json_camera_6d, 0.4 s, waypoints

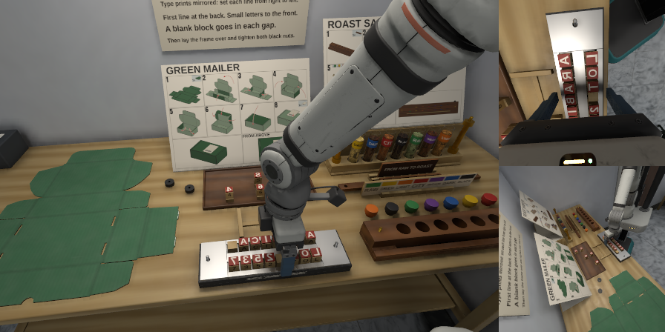R 63 165 548, 1 77 63, 11 63 -77, 92. Base. Camera 521, -1 -77 -63
{"arm": {"position": [0.063, 0.165, 0.548], "rotation": [0.993, -0.083, 0.079, 0.113, 0.629, -0.769], "gripper": 0.092}, "base": [0.000, 0.000, 0.000]}

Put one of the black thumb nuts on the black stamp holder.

{"arm": {"position": [0.033, 0.129, 0.545], "rotation": [0.994, -0.075, 0.082, 0.111, 0.623, -0.775], "gripper": 0.052}, "base": [0.000, 0.000, 0.000]}
